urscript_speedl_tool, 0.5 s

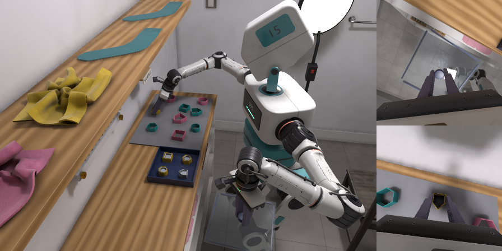R -227 954 1429, -49 87 5, 10 0 99, 41. L 152 817 576, 1 100 0, -41 0 91, 29. Base. Camera 985, -2 60 80, 100 3 0

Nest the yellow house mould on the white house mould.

speedl(in_tool([0.027, -0.010, -0.059, -0.04, 0.00, 0.06]), a=5) # right
rq_move(181) # right
speedl(in_tool([0.000, 0.000, 0.000, 0.00, 0.00, 0.00]), a=5) # left
rq_move(217) # left
set_base([0.000, 0.000, 0.000])
